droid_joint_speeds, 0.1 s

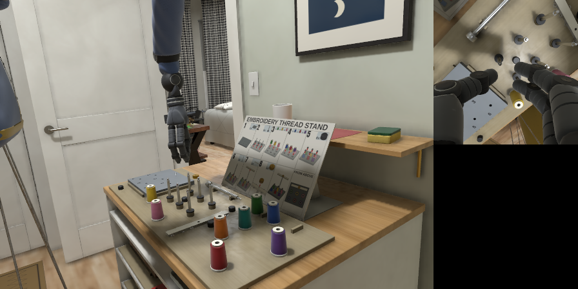R joints 109 18 -130 113 -60 3 -53, 663 -99 164, 1 -13 -99, -61 -79 10, 24, tips 0 -24 176, 15 22 178, -15 22 178. Torso joints 819. Camera 344 -1099 422, 40 89 -21, 90 -42 -8

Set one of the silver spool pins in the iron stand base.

[-0.28, 0.06, 0.25, -0.12, -0.24, -0.15, -0.08, 0.84, 0.000, 0.000, 0.000, 0.000, 0.000, 0.000, 0.000, 0.000, 0.000, -0.003]
